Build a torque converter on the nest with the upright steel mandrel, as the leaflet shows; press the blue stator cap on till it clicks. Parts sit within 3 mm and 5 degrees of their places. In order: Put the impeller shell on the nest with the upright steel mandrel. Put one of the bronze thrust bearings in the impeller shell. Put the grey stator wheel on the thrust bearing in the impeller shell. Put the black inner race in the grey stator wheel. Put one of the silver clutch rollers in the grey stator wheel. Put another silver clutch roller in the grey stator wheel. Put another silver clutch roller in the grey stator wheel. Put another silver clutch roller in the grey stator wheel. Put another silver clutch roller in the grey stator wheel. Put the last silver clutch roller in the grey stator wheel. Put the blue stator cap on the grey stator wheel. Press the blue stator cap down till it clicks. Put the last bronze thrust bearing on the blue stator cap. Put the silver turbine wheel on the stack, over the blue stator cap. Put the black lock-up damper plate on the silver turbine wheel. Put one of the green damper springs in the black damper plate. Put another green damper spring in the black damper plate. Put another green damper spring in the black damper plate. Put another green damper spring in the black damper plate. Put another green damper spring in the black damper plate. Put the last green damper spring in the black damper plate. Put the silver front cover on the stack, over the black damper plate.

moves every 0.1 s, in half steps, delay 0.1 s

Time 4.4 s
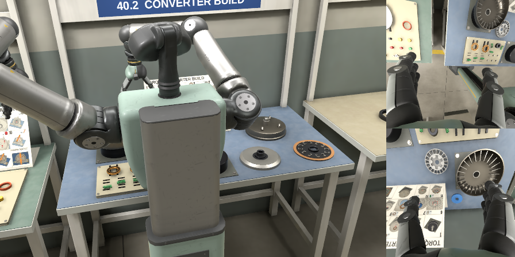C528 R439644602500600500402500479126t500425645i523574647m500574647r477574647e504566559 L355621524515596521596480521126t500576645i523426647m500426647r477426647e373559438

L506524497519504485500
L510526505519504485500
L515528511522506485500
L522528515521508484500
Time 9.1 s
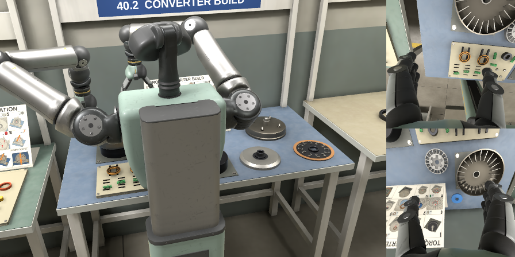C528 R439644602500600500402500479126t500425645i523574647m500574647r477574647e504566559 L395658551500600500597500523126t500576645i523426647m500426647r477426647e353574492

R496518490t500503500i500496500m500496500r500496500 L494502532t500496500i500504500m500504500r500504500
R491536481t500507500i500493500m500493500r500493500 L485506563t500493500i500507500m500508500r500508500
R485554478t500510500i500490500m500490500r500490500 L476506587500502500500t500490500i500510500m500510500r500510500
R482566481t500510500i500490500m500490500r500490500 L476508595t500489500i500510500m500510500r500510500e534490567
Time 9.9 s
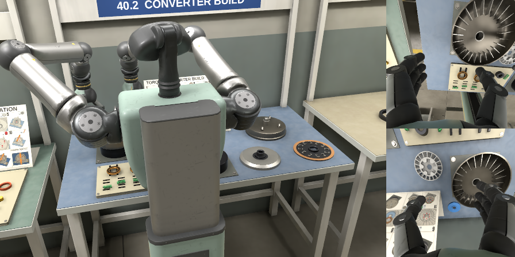C528 R434664598500600500402500479099t500439645i523556646m500556646r477556646e501576565 L387662580501600499598500522100t500561646i523443647m500443647r477443647e362573512

R496538517t500508500i500489500m500489500r500489500 L491550543t500493500i500511500m500511500r500511500
R500526511t500509500i500488500m500488500r500488500 L496540525t500492499i500511500m500511500r500511500
R501510504t500509500i500488500m500488500r500488500 L500520508t500491499i500511500m500512500r500512500
Rt500509500i500488500m500488500r500488500 L501504499501500501500t500491500i500512500m500512500r500512500
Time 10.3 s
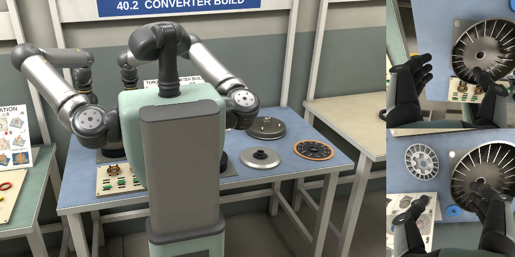C528 R432673602500600500402500479079t500446645i523543646m500543646r477543646e498583567 L384673591501600499598500522080t500554646i523457647m500456647r477456647e365578522

Rt500510500i500488500m500488500r500488500 Lt500490500i500512500m500512500r500512500
Rt500510500i500490500m500490500r500490500 Lt500490500i500511500m500511500r500511500
Rt500510500i500495500m500495500r500495500 Lt500490500i500505500m500505500r500505500
Rt500510500i500496500m500496500r500496500 Lt500490500i500504500m500504500r500504500
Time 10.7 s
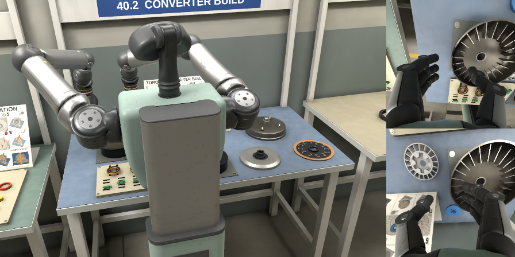C528 R432673602500600500402500478053t500458645i523529647m500529647r477529647e498583567 L384674591500600500598500522053t500542645i523471647m500471647r477471647e365578523

Rt500511500i500498500m500498500r500498500 Lt500489500
R504498496t500504500i500499500m500499500r500499500 Lt500496500
Rt500508498i500495499m500495499r500495499 Lt500492498i500505499m500505499r500505499
Rt500502499i500499500m500499500r500499500 Lt500498500i500500499m500500499r500500499
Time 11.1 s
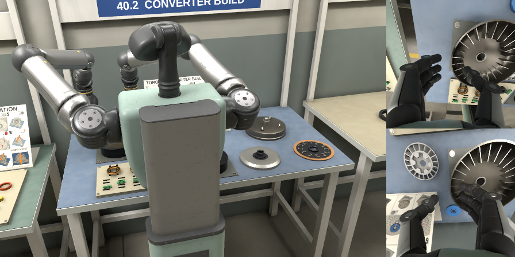C528 R432674602500600500402500479042t500467645i523526647m500526647r477526647e498583568 L384674591500600500598500522042t500533645i523474647m500474647r477474647e365578523

R504498499t500505500 Lt500495500i500499500m500499500r500499500
Rt500509498i500497499m500497499r500497499 Lt500493498i500502499m500502499r500502499
Rt500502500i500501500m500501500r500501500 Lt500499500i500499500m500499500r500499500
Rt500501500 Lt500498500i500501500m500501500r500501500
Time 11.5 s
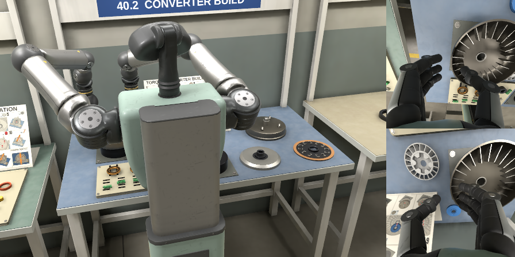C528 R432673602500600500402500479032t500473644i523523646m500523646r477523646e499583568 L384674591500600500598500522034t500527644i523476646m500476646r477476646e365578523

Rt500498501i500503501m500503501r500503501 Lt500501501i500498501m500498501r500498501
hold
hold
R501524501t500501500i500498500m500498500r500498500 L507524499t500499500i500502500m500502500r500502500e495524513
R500550503t500505500i500495500m500495500r500495500 L511548498t500495500i500505500m500505500r500505500e492538518
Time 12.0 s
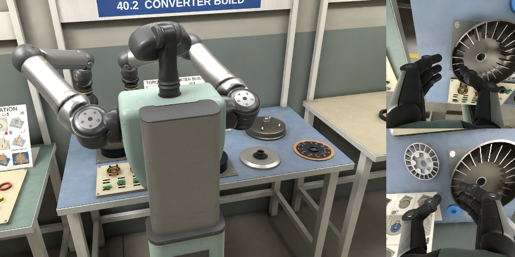C528 R432674602500600500402500479036t500472645i523526647m500526647r477526647e499583568 L384674591500600500598500522036t500528645i523474647m500474647r477474647e365578523

R500560503t500508500i500495500m500495500r500495500 L509556498t500492500i500505500m500505500r500505500e492540518
R501550501t500505500i500495500m500495500r500495500 L504548499t500495500i500505500m500505500r500505500e492538515
R504534499t500505500i500495500m500495500r500495500 L503534497t500495500i500505500m500505500r500505500e492534512
R504522496t500505500i500495500m500495500r500495500 L504522496t500495500i500505500m500505500r500505500e494526508
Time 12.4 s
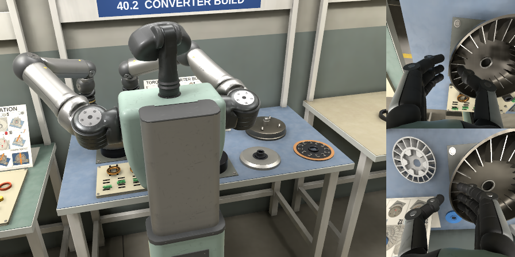C528 R432686603500600500402500478025t500478645i523520647m500520647r477520647e497589570 L385686591500600500598500522025t500522645i523480647m500480647r477480647e363586525

R503510497t500508498i500496499m500496499r500496499 L503510497t500492498i500504499m500504499r500504499e498516507
R503502497t500501500i500499500m500499500r500499500 Lt500499500i500501500m500501500r500501500
Rt500502500i500498500m500498500r500498500 Lt500498499i500502499m500502499r500502499
Rt500510496i500494498m500494498r500494498 Lt500490496i500506498m500506498r500506498
Rt500516493i500490497m500490497r500490497 Lt500500501i500501500m500501500r500501500
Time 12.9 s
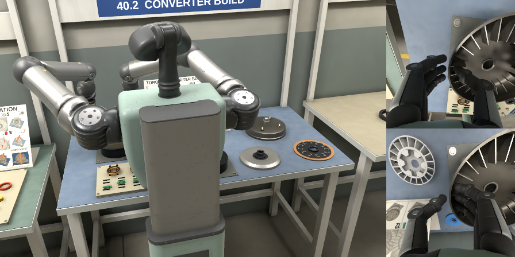C528 R432688603500600500402500478016t500483644i523516646m500516646r477516646e497591570 L386688591500600500598500522016t500517644i523484646m500484646r477484646e362589526

Rt500523488i500487495m500487495r500487495 Lt500498502i500503501m500503501r500503501
Rt500522488i500487495m500488495r500488495 Lt500500502i500502501m500502501r500502501
Rt500522488i500487495m500490496r500487495 Lt500497501i500504501m500504501r500504501
Lt500496500i500505500m500505500r500505500
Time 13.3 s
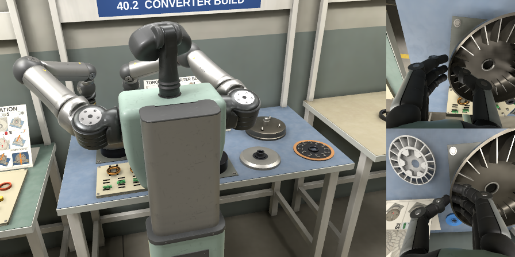C528 R432688603500600500402500479000t500492641i523510645m500507643r477510644e497591571 L386688591500600500598500522009t500514645i523487647m500487647r477487647e362589526

Ri500486495r500487495 Lt500495500i500505500m500500499r500505500
Lt500495500i500506500m500499499r500506500
Rt500522487 Lt500495500i500501500r500505500
Lt500495498i500504498m500504499r500503498
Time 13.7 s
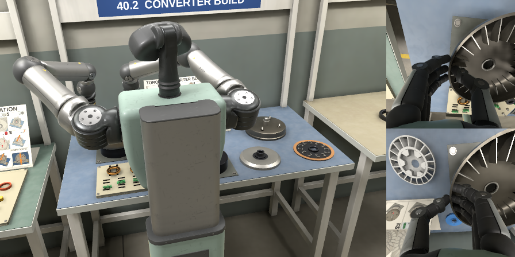C528 R432688603500600500402500479000t500492642i523510645m500506644r477510645e497591571 L385688591500600500598500522003t500509645i523492647m500488646r477492647e362589526

Lt500485492i500510495m500510497r500509495
Lt500476484i500515492m500516494r500515492
Lt500475482i500517491m500515493r500516491
Lt500475483i500517492m500516493r500517492
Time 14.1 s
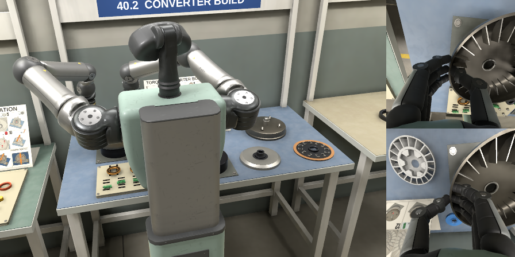C528 R432688603500600500402500479000t500492642i523510645m500506644r477510645e497591571 L385688591500600500598500522000t500505643i523493646m500491646r477493646e362590526

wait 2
R500496497 L504492499
R500486497e493488495 L504484499e504490504
R500472497e493474495 L504470499e503476506
R502456496t500523486i500485493r500486494e494464497 L504454499e503462503
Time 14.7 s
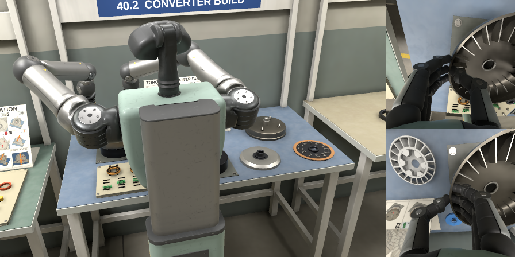C528 R432686603500600500402500479000t500492642i523510645m500506644r477510645e497588570 L385687592500600499598500522000t500505643i523494646m500491646r477494646e362587526

R503444494e494458497 L506442497e503456503
R502430496e495450494 L507428496e504450502
R501432499e495450494 L506430497e504448502
R501442499e493456495 L504440499e506454503
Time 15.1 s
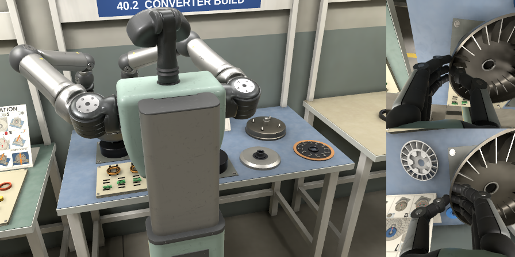C528 R432676603500600500402500479000t500492642i523509645m500506644r477509645e498580570 L385676591500600500598500522000t500505643i523494646m500491646r477494646e362579526

R501452499e492462497 L504450499e505458506
R501450499e492460497 L506448500e505458506
R502448496e492460497 L506448497e504458504
R502446496e493460495 L506448497e504458504
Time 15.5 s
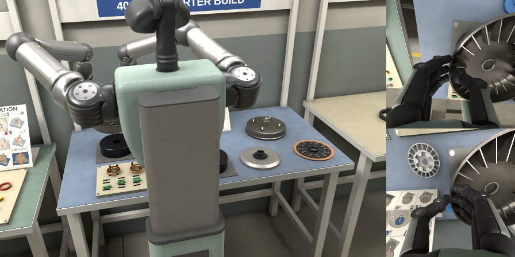C528 R432665603500600500402500479000t500492642i523509645m500506644r477509645e498568570 L385665591500600500598500522000t500505643i523494646m500491646r477494646e362567525

R502450496e492462497 L506450497e504460504
R503448497e492460497 L506448497e505458506
R503448497e492460497 L504446499e505456506
R503450497e492460497 L504448499e505458506
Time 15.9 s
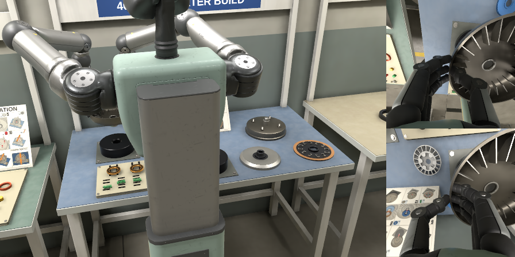C528 R432657603500600500402500478000t500492642i523509645m500506644r477509645e498561570 L385657591500600500598500522000t500505643i523494646m500491646r477494646e362560525

R503448497e490458495 L506446497t500476484m500517492r500516492e504458504
R503452497e492462497 L506450497e503460506
R502462496e490470498 L506462497e504464507
R502474496m500492497e490484498 L506474497e505480509
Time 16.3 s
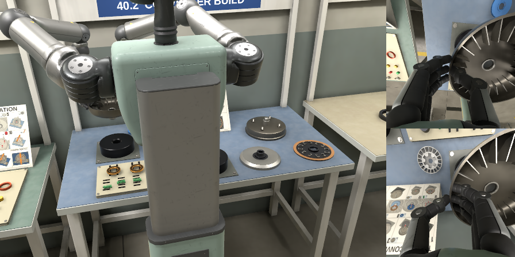C528 R432648603500600500402500479000t500492642i523509645m500506644r477509645e498552570 L385648591500600500598500522000t500505643i523494646m500491646r477494646e362551525

Re492498497 Le504496507
hold
hold
hold
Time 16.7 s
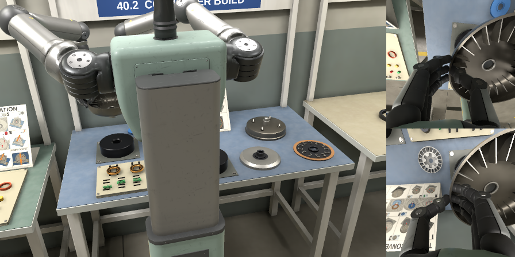C528 R432647603500600500402500479000t500491642i523509645m500506644r477509645e498549571 L385647592500600500598500522000t500505643i523494646m500491646r477494646e361548526

hold
R504494472 L505494473
R502500446 L505500449
R501506421 L503504424
R500508405e504498502 L503506405
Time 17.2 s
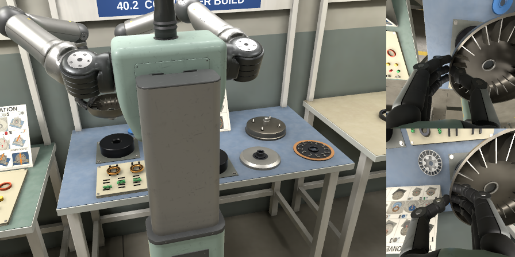C528 R432648598500600500402500479000t500491642i523509645m500506644r477509645e499549571 L385648587500600500598500522000t500505643i523494646m500491646r477494646e359549522

R500510394e499498499 L503508394
R502512390e496504498 L503510391
R502512392499500501500e490508498 L503512394e465518432
R503510402e485508495 L504510404e472518436
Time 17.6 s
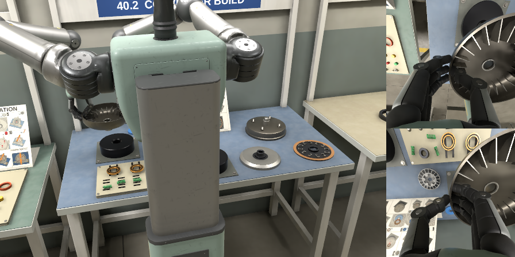C528 R432652577500600501402500478000t500491642i523509645m500506644r477509645e500549572 L385651565500600500598500522000t500505643i523494646m500491646r477494646e349552507

R503506421e482508492 L505506422e477520448
R503504441e482508492 L505504441499502499500e485518460
R501498466e486506494 L506498465
Re493500495 Lt500476485m500518491
